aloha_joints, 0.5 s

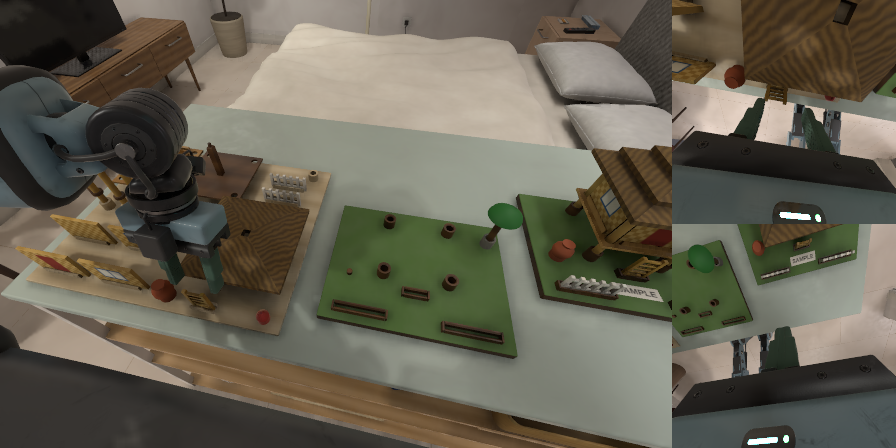R joints 13 129 28 111 128 -84 34, 421 -351 279, 0 -1 -100, -1 -100 1, 0. L joints 123 60 -95 128 -76 93 -113, 351 248 94, -24 -1 -97, -3 -100 1, 52. Torso joints 385. Base. Head 11 51. Camera 196 16 462, 62 12 -78, 20 -98 0
[2.139, 1.040, -1.651, 2.237, -1.324, 1.618, -1.976, 0.47, 0.230, 2.259, 0.485, 1.931, 2.232, -1.465, 0.598, 0.00, 0.385, 0.000, 0.000, 0.000, 0.201, 0.892]

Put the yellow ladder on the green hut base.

[2.115, 1.085, -1.666, 2.248, -1.345, 1.625, -1.982, 0.47, 0.230, 2.260, 0.485, 1.931, 2.232, -1.465, 0.598, 0.00, 0.385, 0.000, 0.000, 0.000, 0.200, 0.892]
